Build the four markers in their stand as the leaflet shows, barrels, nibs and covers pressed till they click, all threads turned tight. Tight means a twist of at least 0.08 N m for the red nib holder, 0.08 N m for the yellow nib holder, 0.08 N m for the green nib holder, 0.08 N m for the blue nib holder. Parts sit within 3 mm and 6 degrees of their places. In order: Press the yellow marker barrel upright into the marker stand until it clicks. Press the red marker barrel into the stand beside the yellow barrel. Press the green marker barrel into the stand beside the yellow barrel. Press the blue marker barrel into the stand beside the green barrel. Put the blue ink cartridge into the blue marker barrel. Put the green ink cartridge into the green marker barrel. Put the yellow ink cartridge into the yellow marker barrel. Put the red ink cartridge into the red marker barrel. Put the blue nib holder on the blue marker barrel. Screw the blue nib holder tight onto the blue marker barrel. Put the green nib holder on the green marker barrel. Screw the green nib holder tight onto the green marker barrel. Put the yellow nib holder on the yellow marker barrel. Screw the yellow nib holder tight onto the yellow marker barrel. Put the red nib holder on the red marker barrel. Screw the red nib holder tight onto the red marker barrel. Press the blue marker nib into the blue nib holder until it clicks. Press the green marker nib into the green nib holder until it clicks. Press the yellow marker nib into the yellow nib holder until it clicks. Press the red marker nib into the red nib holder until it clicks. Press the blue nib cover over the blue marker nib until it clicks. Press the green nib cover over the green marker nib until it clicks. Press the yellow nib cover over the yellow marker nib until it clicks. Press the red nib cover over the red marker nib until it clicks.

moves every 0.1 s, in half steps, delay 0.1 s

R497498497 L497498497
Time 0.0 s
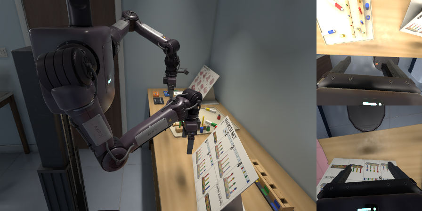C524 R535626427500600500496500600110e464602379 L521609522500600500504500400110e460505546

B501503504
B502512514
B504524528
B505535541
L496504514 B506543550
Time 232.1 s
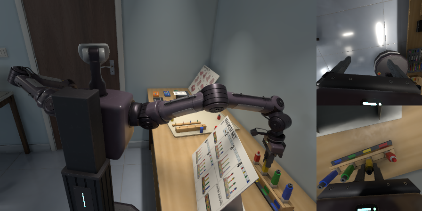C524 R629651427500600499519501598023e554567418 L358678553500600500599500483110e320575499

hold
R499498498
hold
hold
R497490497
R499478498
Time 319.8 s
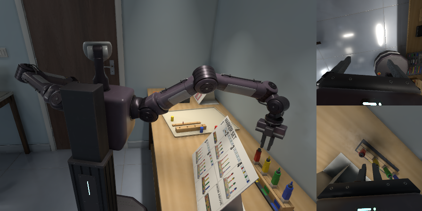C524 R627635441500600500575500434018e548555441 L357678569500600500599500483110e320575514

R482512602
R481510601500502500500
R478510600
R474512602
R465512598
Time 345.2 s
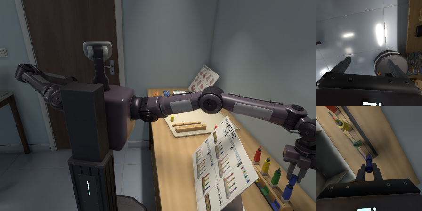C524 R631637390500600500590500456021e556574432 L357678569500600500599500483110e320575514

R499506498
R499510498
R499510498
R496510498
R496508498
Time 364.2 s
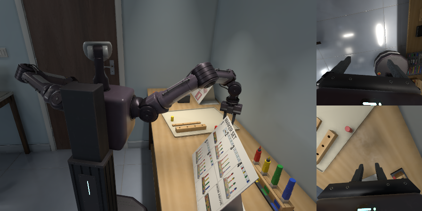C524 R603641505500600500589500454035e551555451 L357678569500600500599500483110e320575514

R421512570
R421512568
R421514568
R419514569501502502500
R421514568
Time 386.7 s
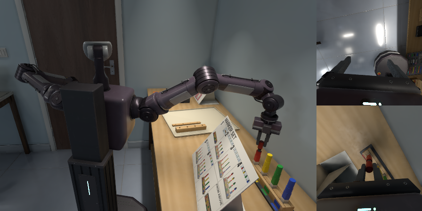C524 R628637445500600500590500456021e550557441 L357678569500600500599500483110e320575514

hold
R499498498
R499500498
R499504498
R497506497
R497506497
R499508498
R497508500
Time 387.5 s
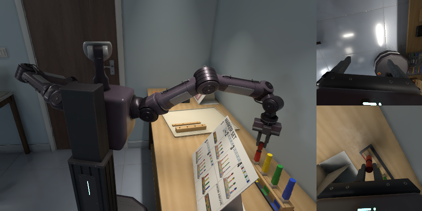C524 R628638445500600500590500456021e551557441 L357678569500600500599500483110e320575514

R497508500
R499508498
R499510498
R499510498
R499512498
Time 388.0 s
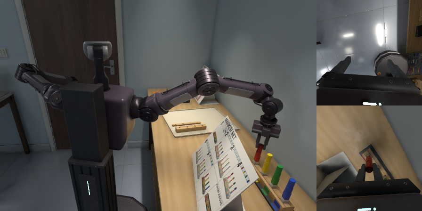C524 R628641445500600500590500455021e551559440 L357678569500600500599500483110e320575514

R499516498500500500500
R499520498
R499524498
R502502499
hold
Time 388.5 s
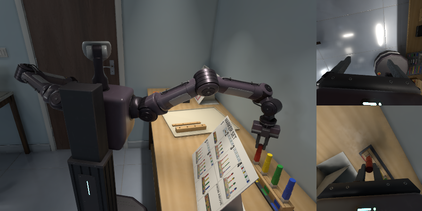C524 R628641445501600500589499455021e551559439 L357678569500600500599500483110e320575514

hold
R499502498
hold
hold
R499500498
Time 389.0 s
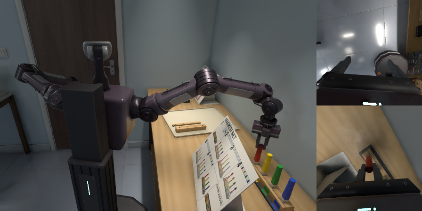C524 R628641445500600500589500455021e551559440 L357678569500600500599500483110e320575514

hold
hold
hold
R499498498
hold
hold
hold
R499498498500500500513
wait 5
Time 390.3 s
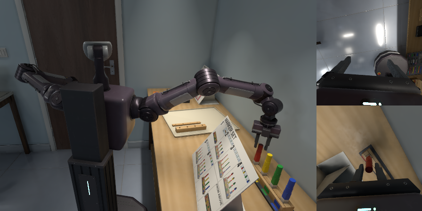C524 R628641445500600500590500455034e551559440 L357678569500600500599500483110e320575514

hold
R496492498
R496482498
R497466500
R497454503502500499540
R493448514502500499540
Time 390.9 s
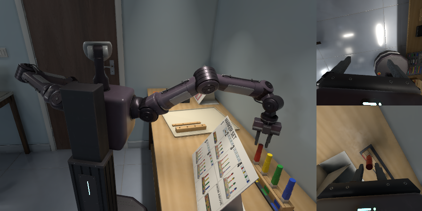C524 R628635445500600500590500455034e550556442 L357678569500600500599500483110e320575514

R489450530500500500540
R486458551500500500540
R482468565500500500540
R480474572500500500540
R479476574500500500537
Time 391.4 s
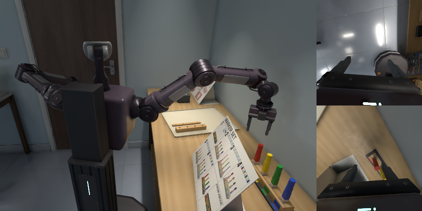C524 R624625460500600500590499456074e547550448 L357678569500600500599500483110e320575514

R480478572
R482480565
R487486546
R492490528
R495494512
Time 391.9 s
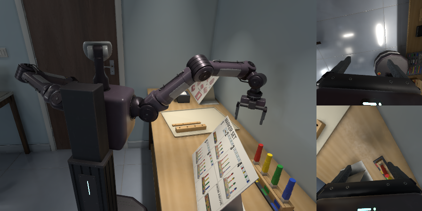C524 R621620476500600500590499455110e545548454 L357678569500600500599500483110e320575514

hold
hold
hold
hold
hold
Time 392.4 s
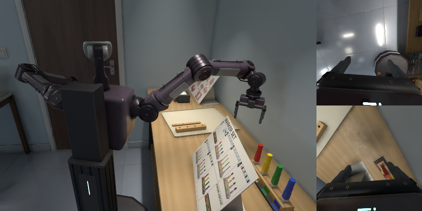C524 R621620476500600500590500455110e545547454 L357678569500600500599500483110e320575514

hold
hold
hold
hold
hold
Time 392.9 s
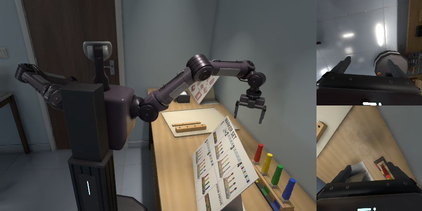C524 R621620476500600500590500455110e545547454 L357678569500600500599500483110e320575514

done
